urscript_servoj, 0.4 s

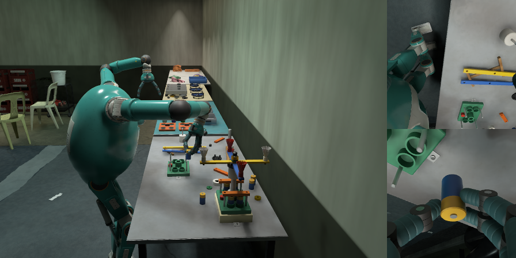R joints 88 79 -77 110 107 -104 116, 344 -331 953, -43 -18 -88, 41 -91 -2, 17, tips 0 -17 145, 12 17 146, -12 16 147. L joints 113 112 -75 120 -54 96 22, 316 347 1133, 1 -20 -98, 97 -25 6, 126, tips 0 75 145, 12 -74 147, -12 -74 147. Torso joints 464. Base. Camera -191 -1666 1506, 37 88 -29, 92 -38 1
servoj([1.5334, 1.3814, -1.3439, 1.9232, 1.8751, -1.8180, 2.0320]) # right
rq_move(222) # right
set_thumb([0.000, -0.017, 0.145]) # right
set_index([0.012, 0.017, 0.146]) # right
set_middle([-0.012, 0.016, 0.147]) # right
servoj([1.9639, 1.9565, -1.3029, 2.0997, -0.9347, 1.6683, 0.3925]) # left
rq_move(0) # left
set_thumb([0.000, 0.075, 0.145]) # left
set_index([0.012, -0.074, 0.147]) # left
set_middle([-0.012, -0.074, 0.147]) # left
set_torso([0.464])
set_base([0.000, 0.000, 0.0000])

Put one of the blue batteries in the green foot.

servoj([1.4738, 1.3442, -1.3497, 2.0973, 1.9231, -1.6624, 2.3932]) # right
rq_move(252) # right
set_thumb([0.000, 0.008, 0.132]) # right
set_index([0.012, -0.002, 0.138]) # right
set_middle([-0.012, -0.005, 0.138]) # right
servoj([1.9645, 1.9557, -1.3020, 2.0995, -0.9348, 1.6688, 0.3935]) # left
